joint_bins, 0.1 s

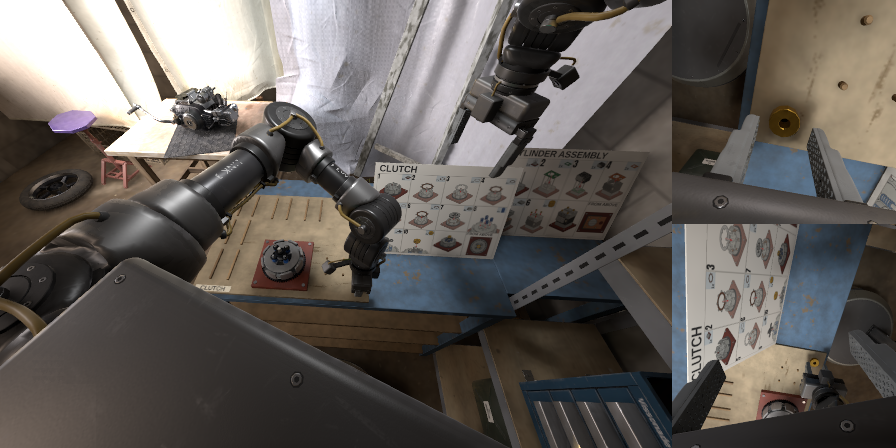R joints 134 -5 -139 73 -50 56 -145, 591 -66 402, 0 0 -100, -71 -70 0, 110. L joints 86 8 -115 114 -68 -14 125, 383 78 54, 0 0 -100, 94 35 0, 44. Torso joints 782. Base. Head 24 52. Camera 119 31 671, 56 25 -79, 41 -91 0

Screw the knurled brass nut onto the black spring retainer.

128 128 128 128 128 128 128 255 126 128 127 126 129 126 126 102 128 128 128 128 128 128
